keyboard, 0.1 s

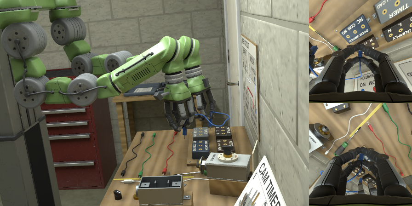R 50 383 1135, 6 100 -1, -67 5 74, 0, tips 18 -5 147, 18 5 147, -18 10 148, -18 -6 147. L 145 392 1241, 17 97 -14, 66 -1 75, 0, tips 18 4 147, 18 -6 148, -18 -9 147, -18 7 147. Base. Camera 544, -3 25 97, 99 10 0

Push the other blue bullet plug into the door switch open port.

R> d5 f3 w1 i3 e1 l2 L> d13 f8 s12 k1 q2 l1
